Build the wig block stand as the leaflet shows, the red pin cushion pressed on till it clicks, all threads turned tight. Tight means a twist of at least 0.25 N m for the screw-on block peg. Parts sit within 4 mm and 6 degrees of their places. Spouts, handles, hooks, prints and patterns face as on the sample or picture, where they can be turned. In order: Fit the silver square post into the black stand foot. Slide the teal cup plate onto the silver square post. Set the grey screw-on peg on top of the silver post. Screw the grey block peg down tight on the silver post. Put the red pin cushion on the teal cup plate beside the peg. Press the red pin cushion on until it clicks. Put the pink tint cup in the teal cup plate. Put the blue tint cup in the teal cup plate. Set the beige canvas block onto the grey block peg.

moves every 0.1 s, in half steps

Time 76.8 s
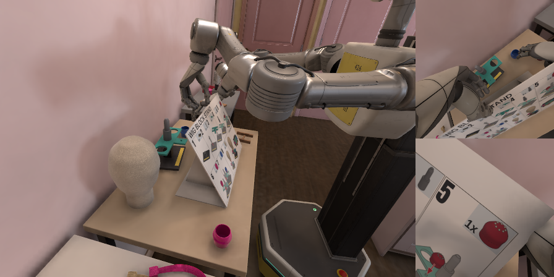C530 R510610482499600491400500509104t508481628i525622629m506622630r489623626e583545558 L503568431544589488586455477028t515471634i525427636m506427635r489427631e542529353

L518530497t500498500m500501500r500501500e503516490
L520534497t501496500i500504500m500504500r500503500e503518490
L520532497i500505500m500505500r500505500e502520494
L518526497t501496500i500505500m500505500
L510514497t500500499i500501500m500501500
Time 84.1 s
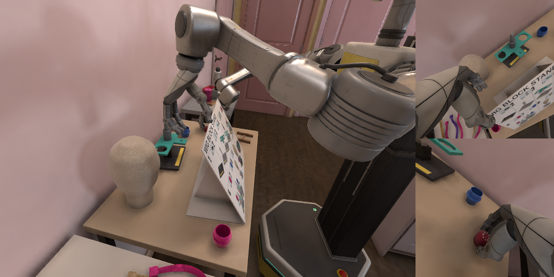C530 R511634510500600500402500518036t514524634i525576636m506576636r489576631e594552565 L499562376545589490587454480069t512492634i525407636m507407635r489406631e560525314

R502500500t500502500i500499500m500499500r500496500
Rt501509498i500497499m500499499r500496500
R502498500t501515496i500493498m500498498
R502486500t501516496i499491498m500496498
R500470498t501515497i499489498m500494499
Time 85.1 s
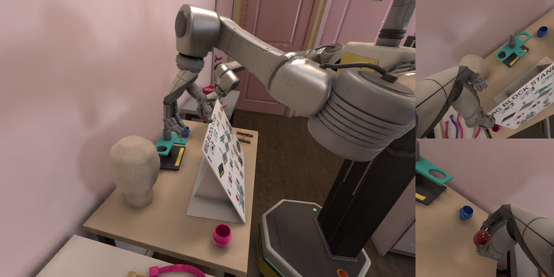C530 R508612504499600500405499530032t515527634i525575636m506575635r489571631e589544564 L499562376545589490587454481069t512492634i525407636m507407635r489406631e560525314

R472416440500526498500t501515496
R469428426500530500500t500515496
R466440418502532500500t500514496
R464458410502534500500t500514496
R463474404500536500500t500514496
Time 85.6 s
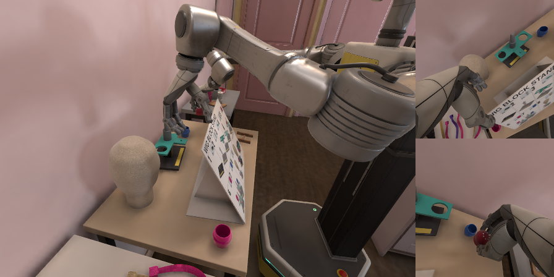C530 R499597483500600500418500557032t515527633i525575636m506575635r489570631e571539545 L499562376545589490587454480069t512492634i525407636m507407635r489406631e561525314

R463488402500538500500t500514497e431510377
R465498400502538500500t500514497e438502368
R467508402502536502500t500514497e448492363
R467512402500534502500t500515496e458484359
R467516402500534502500t500515496e469488350
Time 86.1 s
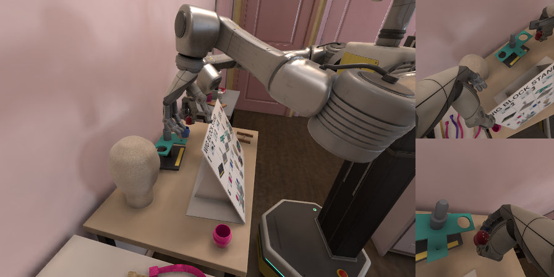C530 R489598456501600500442501581032t515527633i525575636m506575635r489570631e555537510 L499562376545589490587454480069t512492634i525407636m507407635r489406631e561525314

R467518406500536502500t500515496
R474520416500534502500t500514497
R479524429500528502500t500514497
R487522457498520502500t500514497
R497520482498512502500t500515496
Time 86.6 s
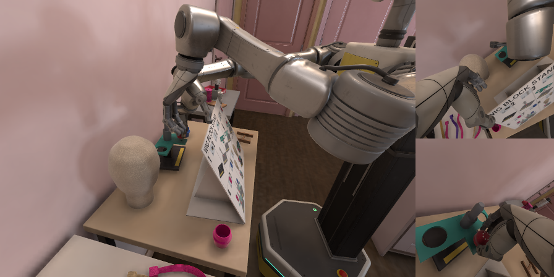C530 R482604438501600500465500594032t515527634i525575636m506575635r489570631e555538474 L499562376545589490587454480069t512492634i525407636m507407635r489406631e560525314

R500512498t500515496
R502504502t500515496
R502500502500500502500t500515496
Rt500515496
Rt500515496
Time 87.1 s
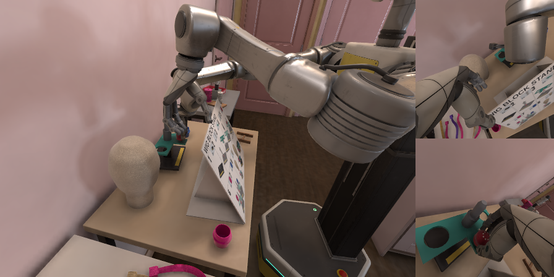C530 R482606437500600500466500594033t515526633i525575636m506575635r489570631e555539471 L499562376545589490587454480069t512492634i525407636m507407635r489406631e561525314

R504496504t500515496
Rt500516496
Rt500516497
Rt500516497
Rt500516496
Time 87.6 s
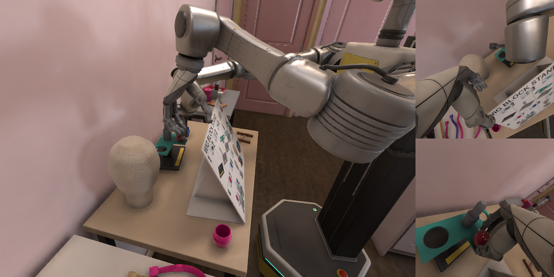C530 R482605438500600500466500594033t515526634i525575636m506575635r489570631e555539471 L499562376545589490587454480069t512492634i525407636m507407635r489406631e560525314

Rt500516496m501495498
R506498502t500516496
Rt500516496
Rt500516496
Rt500516496
Rt500516496
R504498504500500502500t501523494i498485496m500493498
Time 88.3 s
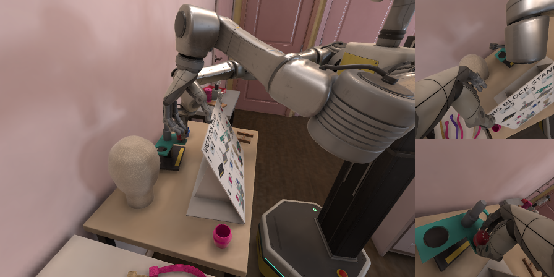C530 R482606438500600500466500594033t515526634i525575636m507575635r489570631e555539472 L499562376545589490587454480069t512492634i525407636m507407635r489406631e560525314

R504502504502500504500t502526492i498484495m499492497
R504508504502500504500t502528492i498482495m499490497r500499500
R506510502t502527492r500498500
R504508502t502527492
R504506502t502526492i498484495m500491497
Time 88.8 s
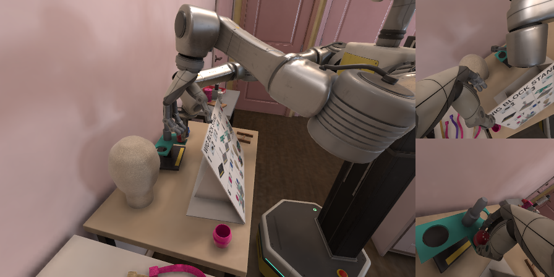C530 R482608438498600501466498594032t515527634i526575635m506575635r489569631e555540472 L499562376545589490587454480069t512492634i525407636m507407635r489406631e560525314

R504504506t502524494i498485496m500492498
R505502510t501522494
R505498510t501511498i499493499m500496499
Rt500501500i500500501m500500499
R502496504t500500499i500501500m500501500r500501500
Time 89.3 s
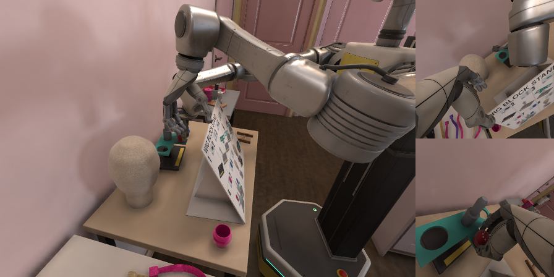C530 R483609439498600501466498594035t514525634i526576636m506576635r489569631e555541473 L499562376545589490587454480069t512492634i525407636m507407635r489406631e560525314

Rt500500499
Ri500501499m500501500r500502500
Rt500499500r500502500
Rt500497501i500503500m500503500r500504500
hold
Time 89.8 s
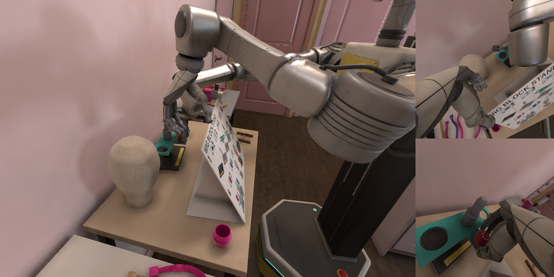C530 R483609439498600501466498594040t514522634i526579635m506578635r489572631e555541473 L499562376545589490587454480069t512492634i525407636m507407635r489406631e560525314

R504496502
R504494502r500505500
R504488502t500501500i499500500r500506500
R502478504r500505500
R502474504t501505500i499496500m500496500r500495500
